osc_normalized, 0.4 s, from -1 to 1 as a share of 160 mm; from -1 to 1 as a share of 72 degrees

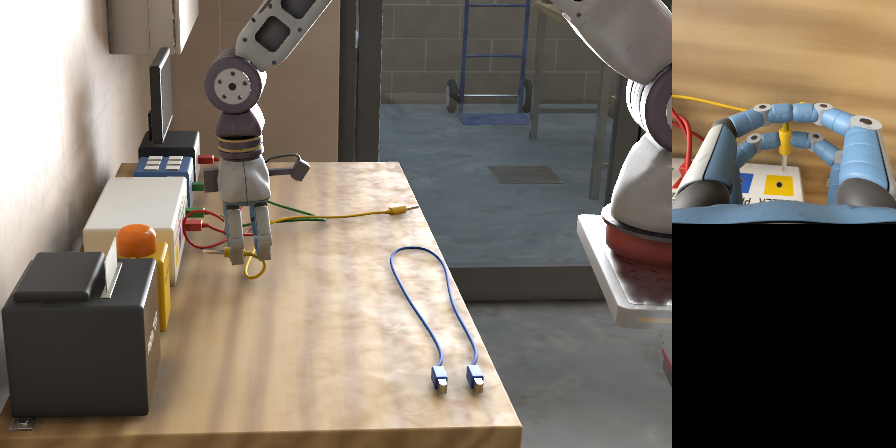R 857 16 27, -5 -2 -100, -26 97 -1, 0, tips 19 3 126, 18 14 126, -18 12 131, -18 -10 130. Base. Camera 635 1332 536, 7 -94 -32, -100 -8 1

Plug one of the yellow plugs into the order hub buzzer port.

[0.051, 0.013, -0.036, 0.000, 0.000, 0.000, 0.88, 0.000, -0.077, 0.047, 0.000, 0.118, 0.059, 0.000, 0.115, 0.081, 0.000, -0.109, 0.076, 0.000, 0.000, 0.000]
